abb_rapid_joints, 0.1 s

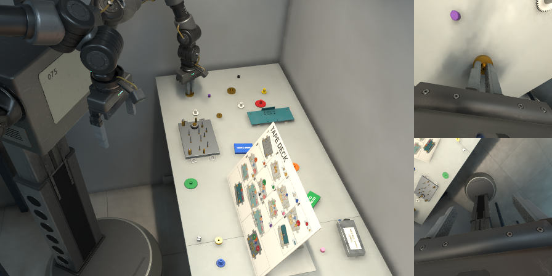R joints 161 16 -126 125 -40 49 -161, 364 -130 554, 0 0 -100, 0 -100 0, 110. L joints 56 88 -125 94 -21 -5 -112, 178 636 23, 0 0 -100, -44 -90 0, 11. Torso joints 930. Base. Camera 825 -687 1231, -27 64 -72, 92 40 1
T_ROB_R: MoveAbsJ [160.5,15.9,-126.5,124.7,-39.7,48.6,-161.0], vmax, fine, tool0;
T_ROB_R: g_MoveTo 110.0;
T_ROB_L: MoveAbsJ [56.5,87.6,-125.4,94.3,-21.2,-5.3,-112.4], vmax, fine, tool0;
T_ROB_L: g_MoveTo 10.5;
Set_torso [929.6];
Set_base [0.0,0.0,0.0];

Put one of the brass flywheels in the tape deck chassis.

T_ROB_R: MoveAbsJ [160.6,16.1,-126.5,124.9,-39.7,48.6,-160.9], vmax, fine, tool0;
T_ROB_L: MoveAbsJ [58.9,91.6,-122.5,98.2,-26.7,-6.5,-113.6], vmax, fine, tool0;
T_ROB_L: g_MoveTo 0.3;
Set_base [0.2,0.0,0.0];
